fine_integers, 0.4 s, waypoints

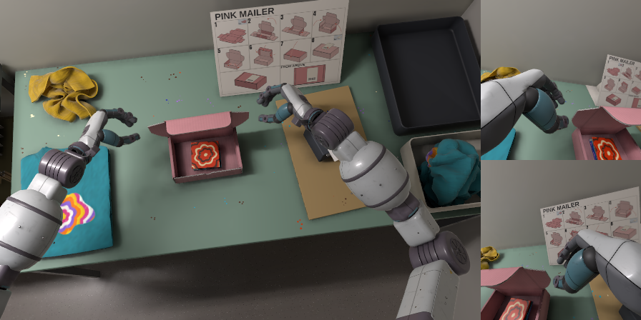R 803 -97 954, 11 69 -71, 99 -15 0, 31, tips 21 32 153, 29 84 154, 5 84 154. L 790 297 952, 13 -69 -71, -98 -20 1, 30, tips 21 -33 153, 30 -84 155, 5 -83 155. Base. Camera 297 35 2106, 30 -4 -95, -12 -99 0
80271,-9660,95428,-19137,-16467,-7880,3118,2084,3242,15314,2940,8414,15437,533,8386,15419,79003,29708,95167,19531,-15944,8033,3041,2098,-3270,15286,2964,-8361,15473,539,-8341,15451,0,0,0

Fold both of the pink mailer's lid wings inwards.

79782,-3796,93698,-19001,-16561,-7860,3109,2096,3218,15317,2937,8366,15438,536,8389,15415,78663,24225,93535,19598,-15888,8061,2945,2108,-3255,15289,2967,-8348,15469,515,-8356,15450,-13,5,0
